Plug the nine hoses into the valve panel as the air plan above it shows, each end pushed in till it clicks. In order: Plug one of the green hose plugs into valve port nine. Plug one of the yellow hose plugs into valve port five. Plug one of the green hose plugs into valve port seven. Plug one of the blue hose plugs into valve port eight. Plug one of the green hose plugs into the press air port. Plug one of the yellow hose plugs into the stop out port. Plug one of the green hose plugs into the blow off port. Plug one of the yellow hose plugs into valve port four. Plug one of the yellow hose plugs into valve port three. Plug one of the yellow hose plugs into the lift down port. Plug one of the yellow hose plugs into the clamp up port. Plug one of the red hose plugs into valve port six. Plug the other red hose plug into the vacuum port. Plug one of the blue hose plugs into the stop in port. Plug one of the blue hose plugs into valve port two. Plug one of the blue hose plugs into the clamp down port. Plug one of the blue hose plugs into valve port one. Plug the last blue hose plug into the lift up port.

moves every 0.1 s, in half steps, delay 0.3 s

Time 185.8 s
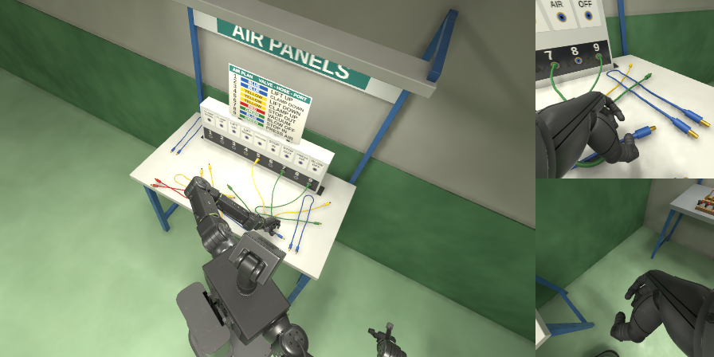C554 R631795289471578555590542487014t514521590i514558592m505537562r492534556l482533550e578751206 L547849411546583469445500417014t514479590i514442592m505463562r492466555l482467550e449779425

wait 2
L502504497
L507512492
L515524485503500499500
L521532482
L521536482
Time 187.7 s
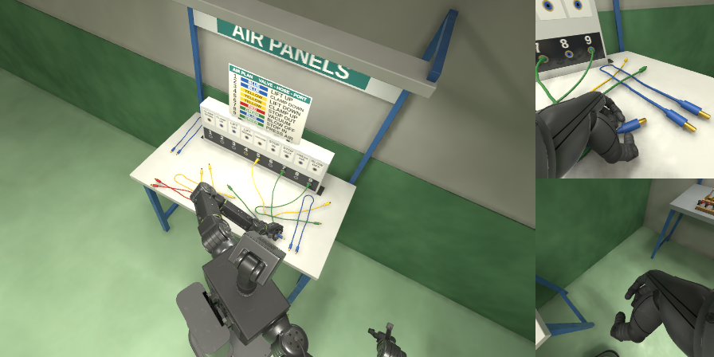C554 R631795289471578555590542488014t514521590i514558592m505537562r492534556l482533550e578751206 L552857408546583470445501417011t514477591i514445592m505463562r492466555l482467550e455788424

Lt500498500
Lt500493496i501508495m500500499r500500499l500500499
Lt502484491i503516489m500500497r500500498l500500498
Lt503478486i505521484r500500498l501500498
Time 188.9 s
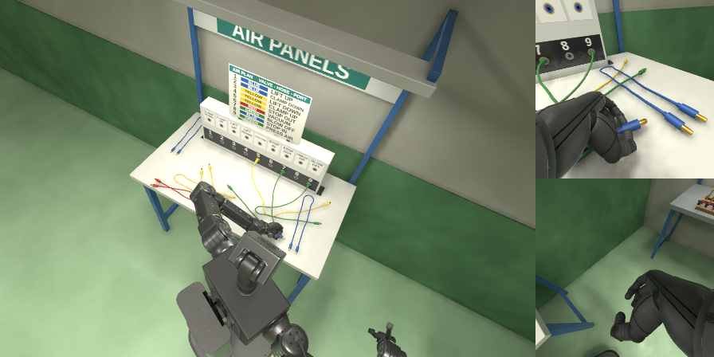C554 R631795289471578555590542487014t514521590i514558592m505537562r492534556l482533550e578751206 L552854408547583470444501417003t515473591i515451593m506463556r492466551l482467546e454787424

Lm500499498l500499499
hold
hold
L500496512497494501500t502488494r499499499l500499499
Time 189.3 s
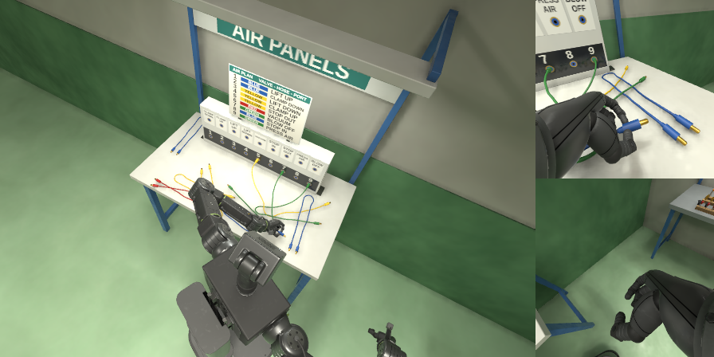C554 R631795289471578555590542487014t514521590i514558592m505537562r492534556l482533550e578752206 L552847408547583470445501417003t515473591i518451593m506463554r492466549l482467544e453782426

L501492526494484503500
L507484550486470508500
L510478568482458511500
L513474579477448512500
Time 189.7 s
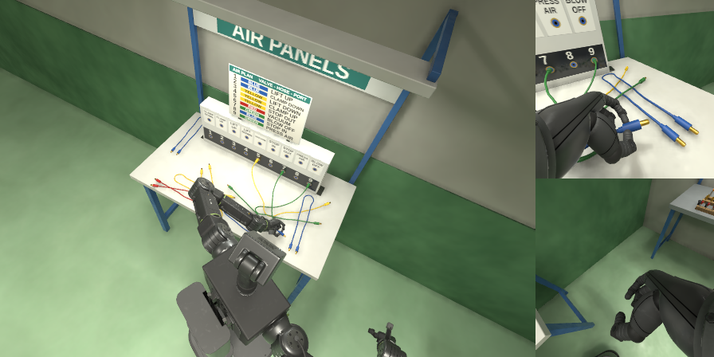C554 R631795289471578555590542488014t514521590i514558592m505537562r492534556l482533550e578752206 L552846408547583470445500416004t514473591i518452593m506462552r492465548l482465543e453782426

L516474582473444512500t503487493i500513492r500499500
L516476582471440511500t503485492i500515490
L517478580470440508500t503482490i502517488
L516480578470440504500t502480488i504518487
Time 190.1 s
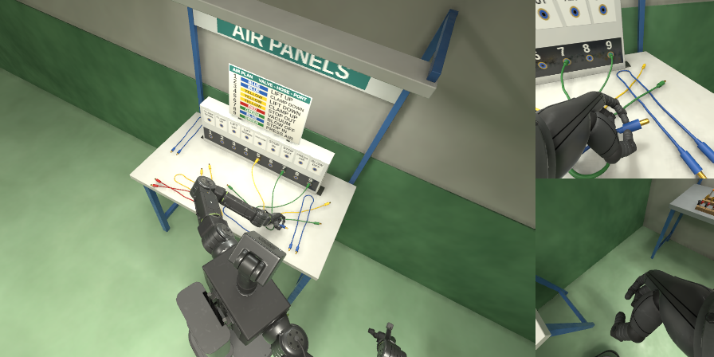C554 R631795289471578555590542487014t514521590i514558592m505537562r492534556l482533550e578752206 L554843419549583472464489407004t515473591i519452593m506462552r491465547l482465543e455780427

L516482573469438501500t503478486i505520485e536500509
L515486571469438498500t503476485i505522483
L516490569470438497500
L515494568472440493500
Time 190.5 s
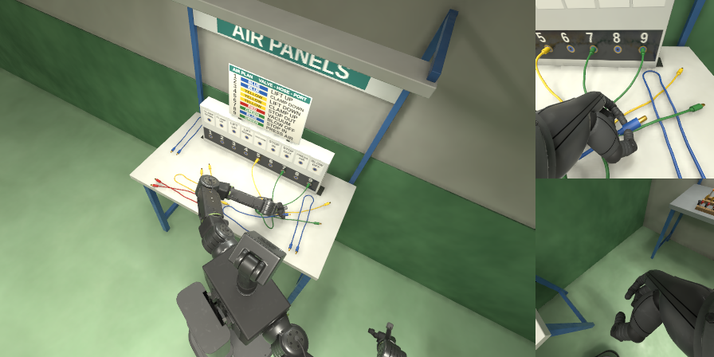C554 R631795289471578555590542487014t514521590i514558592m505537562r492534556l482533550e578752206 L557840433554580475499471404004t516473591i515452593m506462552r491464547l482465542e460780429

L513496567471440491500t503477484
L512498569473440487500
L512502569474438485500
L509506569476438482500
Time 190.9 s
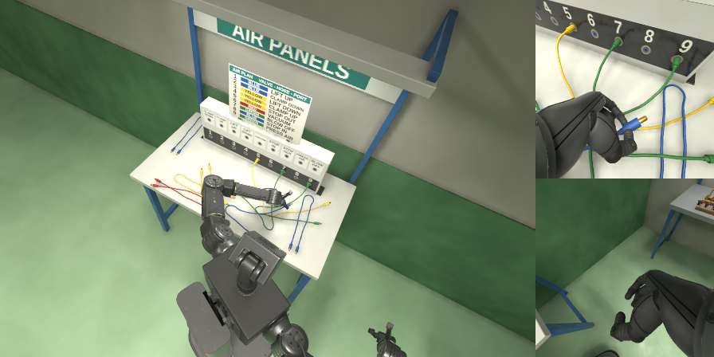C554 R631795289471578555590542487014t514521590i514558592m505537562r492534556l482533550e578751206 L560838445563575482531454417004t515473591i515452593m506462552r491464547l482465542e465781430

L509508569477440480500
L509512569480444479500
L511512570483450481500e535512499
L516512569490464485500e542510498
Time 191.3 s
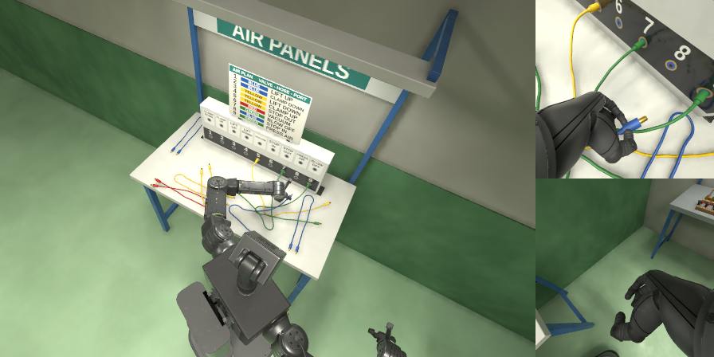C554 R631795289471578555590542487014t514521590i514558592m505537562r492534556l482533550e578751206 L563838457574568495552438441004t515473591i515451593m506462552r491464547l482465542e470783430

L522510567494476490500e549508498
L526506560
L525506553
L522502542
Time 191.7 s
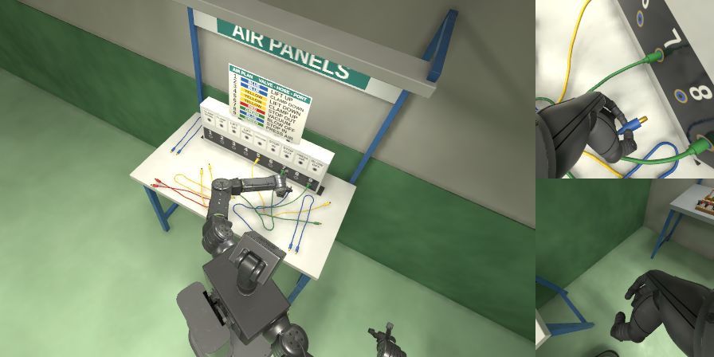C554 R631795289471578555590542487014t514521590i514558592m505537562r492534556l482533550e578751206 L565840470580559511559427466004t515473591i515451593m506462552r491464547l482465542e476786429

L515502531
L509500517
Lt503479485i505521483
Lt502483490i504517488r500499499
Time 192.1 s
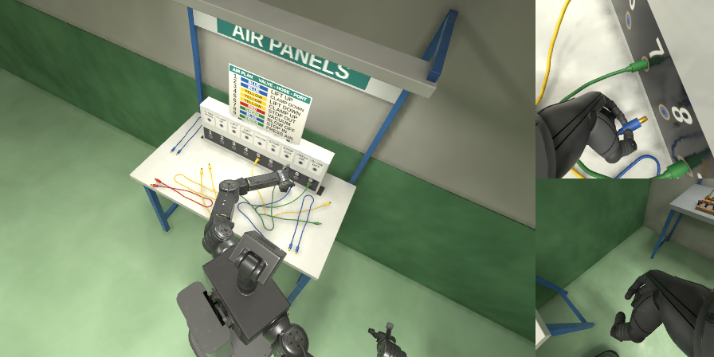C554 R631795289471578555590542487014t514521590i514558592m505537562r492534556l482533550e578751206 L569841480580558514559425470004t516473591i515451593m506462552r491464547l482465542e484787429

L498498499t501488493i503513492m500499499
Li503512492r500500499
hold
Lt501488494m500501501
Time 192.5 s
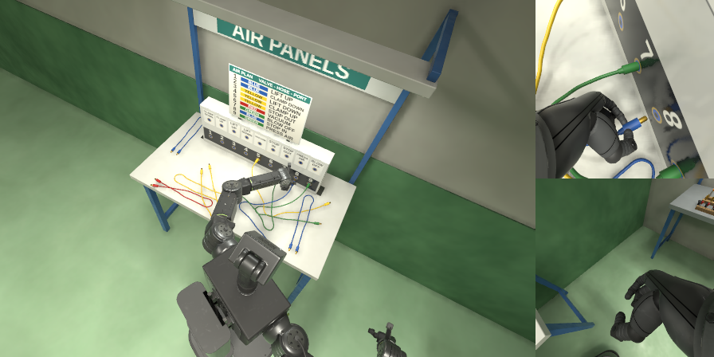C554 R631795289471578555590542487014t514521590i514558592m505537562r492534556l482533550e578751205 L571841482580558514559425469004t516473591i515451593m506462552r491464547l482465542e487787428

hold
hold
hold
hold
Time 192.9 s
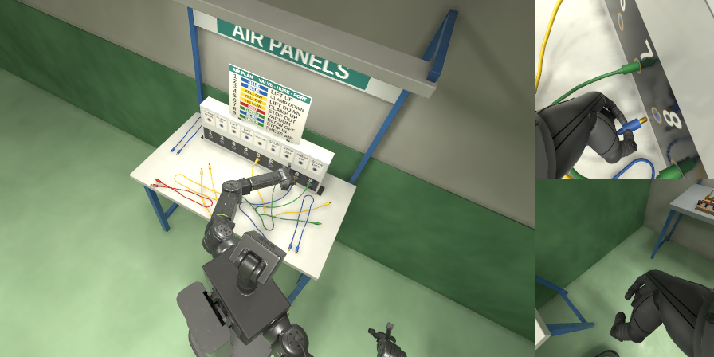C554 R631795289471578555590542487014t514521590i514558592m505537562r492534556l482533550e578751206 L571841482580558514559425469004t515473591i515452593m506462552r491464546l482465542e487787428

hold
L501498503
L503496506
L506496510
L506496510
L506496510
